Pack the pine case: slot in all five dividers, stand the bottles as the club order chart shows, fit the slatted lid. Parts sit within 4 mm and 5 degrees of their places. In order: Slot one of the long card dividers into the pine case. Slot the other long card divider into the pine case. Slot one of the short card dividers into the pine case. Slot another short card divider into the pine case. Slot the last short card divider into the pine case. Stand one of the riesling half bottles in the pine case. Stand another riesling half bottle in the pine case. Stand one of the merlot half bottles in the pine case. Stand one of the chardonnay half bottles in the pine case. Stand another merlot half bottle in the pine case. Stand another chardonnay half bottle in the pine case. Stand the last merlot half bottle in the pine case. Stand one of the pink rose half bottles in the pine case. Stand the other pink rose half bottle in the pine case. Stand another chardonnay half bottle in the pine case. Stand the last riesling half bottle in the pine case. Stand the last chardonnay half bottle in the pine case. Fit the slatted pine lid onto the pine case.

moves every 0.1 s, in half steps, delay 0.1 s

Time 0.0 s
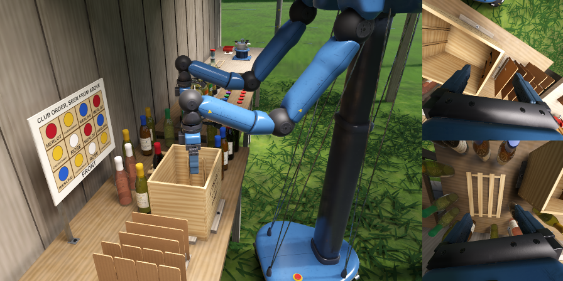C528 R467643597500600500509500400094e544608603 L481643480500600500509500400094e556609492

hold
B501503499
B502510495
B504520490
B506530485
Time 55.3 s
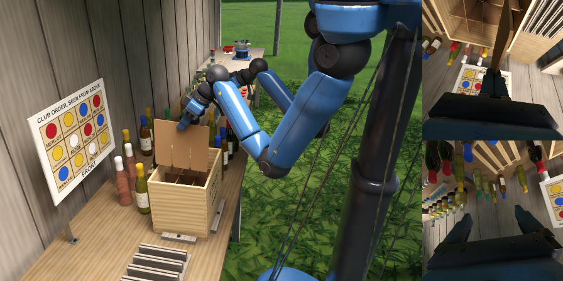C528 R509616586440563549437500422094e596625516 L470616498445582514478502403006e543618442

hold
L501512499
L501526499499500501500
L501526499
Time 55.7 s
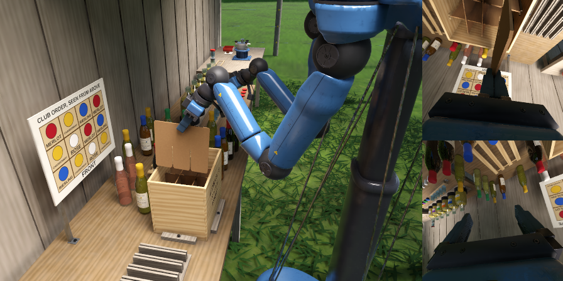C528 R509616586440563549437500422094e596625516 L470618498445582514478502403006e543618442

L503520497
L506512497
L507506499499500499500
L503508500500500497500
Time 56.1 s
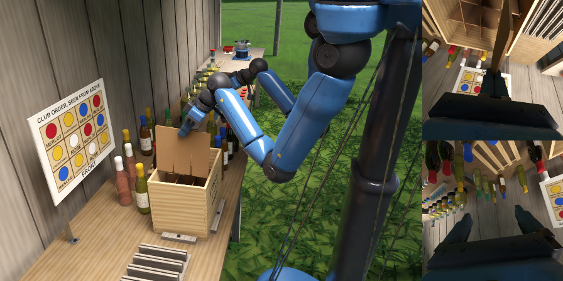C528 R509616586440563549437500422094e596625516 L471622497444582514478501403006e545620439

L499518501499500496500
L493528501499500493500
L491538503497500491500
L490548501499500493500
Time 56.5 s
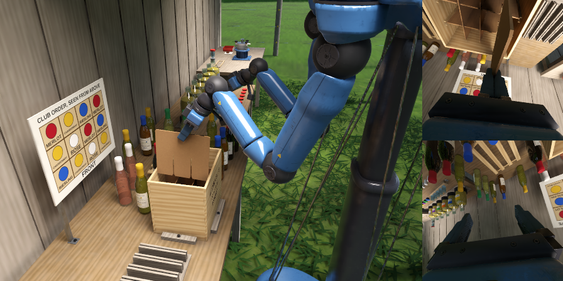C528 R509616586440563549437500422094e596625516 L470627498447584513478501403006e545620439

L493558501499500496500
L496560501500500497500
L497562500
L499568499
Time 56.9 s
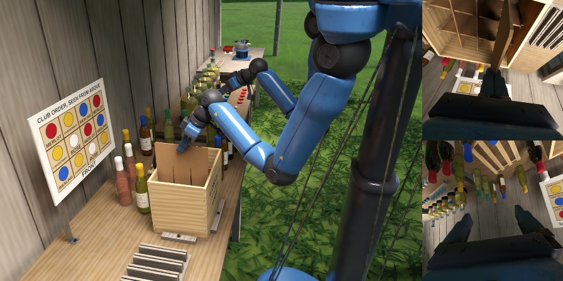C528 R509616586440563549437500422094e596625516 L468640498450586512478501403006e546621437

L500578500
L500590500
L500594500
L501594499
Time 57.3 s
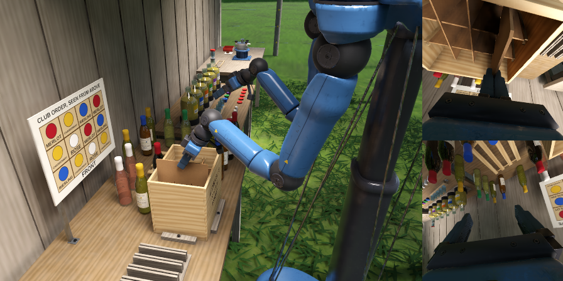C528 R509616586440563549437500422094e596625516 L468659498450586512478501402006e550622433

L500588500
L500576500
L501562499
L501546499
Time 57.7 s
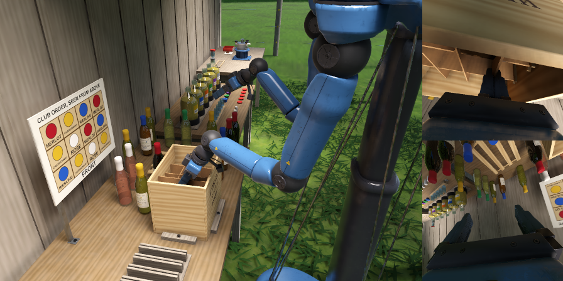C528 R509616586440563549437500422094e596625516 L468677498450586512478501402006e551622432

L501530499
L501514501
L501506501500500500514
hold
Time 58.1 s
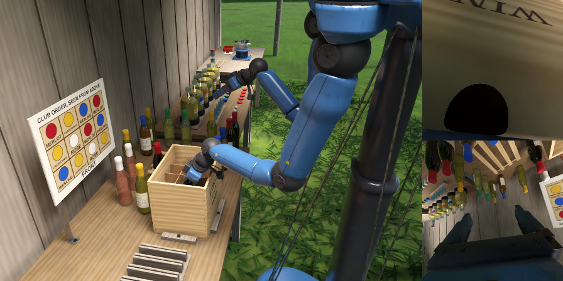C528 R509616586440563549437500422094e596625516 L468683498450586513478501403006e550622432

hold
hold
hold
hold
